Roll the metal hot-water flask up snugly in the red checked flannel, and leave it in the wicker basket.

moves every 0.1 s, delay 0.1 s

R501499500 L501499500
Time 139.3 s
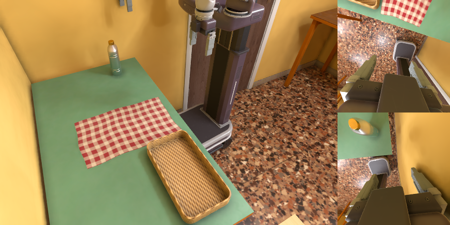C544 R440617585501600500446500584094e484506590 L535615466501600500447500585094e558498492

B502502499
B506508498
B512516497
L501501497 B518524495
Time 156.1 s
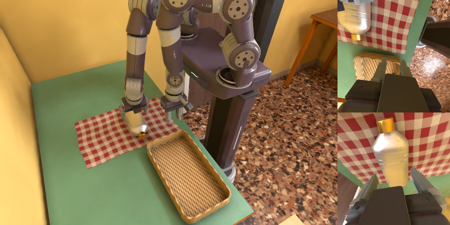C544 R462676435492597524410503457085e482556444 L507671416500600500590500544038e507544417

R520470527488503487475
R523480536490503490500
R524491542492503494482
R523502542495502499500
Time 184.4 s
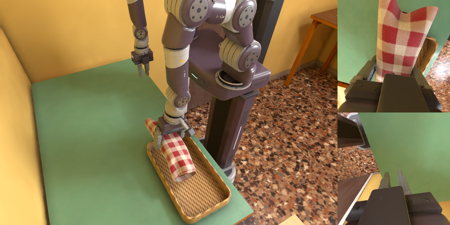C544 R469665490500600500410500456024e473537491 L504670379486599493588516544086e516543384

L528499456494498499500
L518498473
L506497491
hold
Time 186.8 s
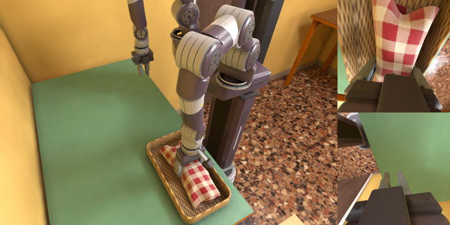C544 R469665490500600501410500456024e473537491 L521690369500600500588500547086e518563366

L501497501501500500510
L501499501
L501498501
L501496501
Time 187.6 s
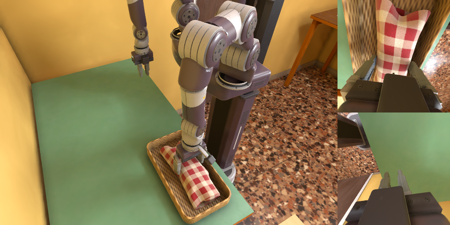C544 R469665490500600501410500456024e473538491 L521681369500600500588500547094e521554369

L505467503
L509465505
L511464505
L512463506
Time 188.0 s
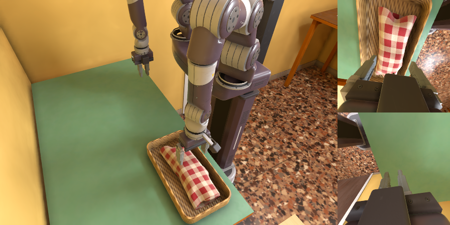C544 R469665490500600501410500456024e473538491 L524666371500600500588500547094e528539376

L513462507
L512465506
L508479504
hold
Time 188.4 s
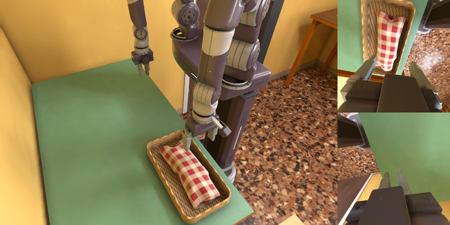C544 R470665490500600500410500456024e473538491 L528653373500600500588500547094e537527385

L501499500
hold
hold
hold
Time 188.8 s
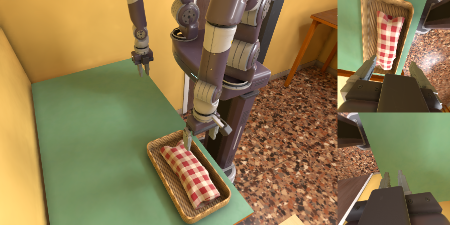C544 R469665490500600501410500456024e473538491 L528653373500600501588499547094e537527385

hold
hold
hold
hold
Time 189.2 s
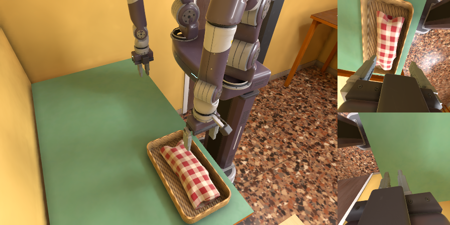C544 R470665490500600501410500456024e473538491 L528653373500600501588499547094e537527385

hold
hold
hold
hold
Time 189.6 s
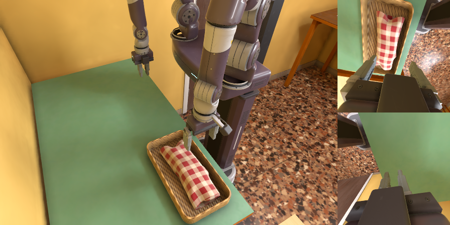C544 R470665490500600500410500456024e473538491 L528653373500600501588499547094e537527385

done
